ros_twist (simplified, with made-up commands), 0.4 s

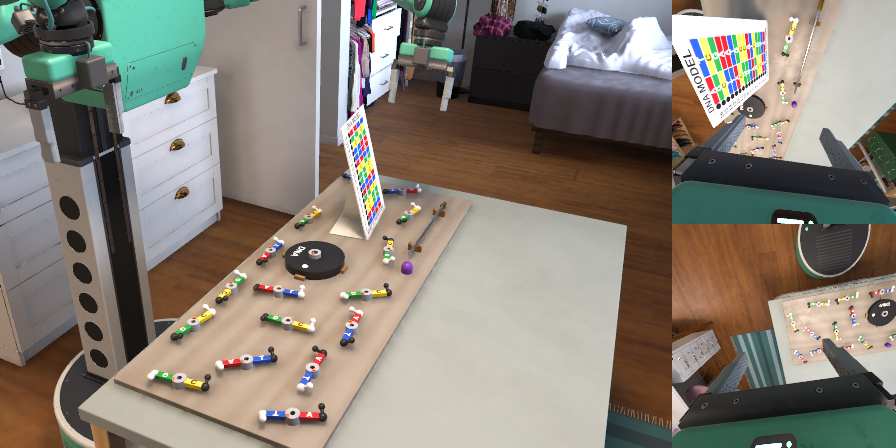R 402 -495 456, 1 1 -100, 1 100 1, 110. L 652 232 346, 0 -30 -95, 100 2 -1, 110. Base. Camera 1040 -1094 770, -35 81 -48, 91 41 3

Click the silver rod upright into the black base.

right_twist: {linear: {x: 0.024, y: -0.025, z: -0.084}, angular: {x: 0.15, y: -0.12, z: 0.00}}
right_gripper: {position: 0.110}
left_twist: {linear: {x: 0.000, y: 0.000, z: 0.000}, angular: {x: 0.00, y: 0.00, z: 0.00}}
left_gripper: {position: 0.110}
cmd_vel: {linear: {x: 0.000, y: 0.000}, angular: {z: 0.000}}
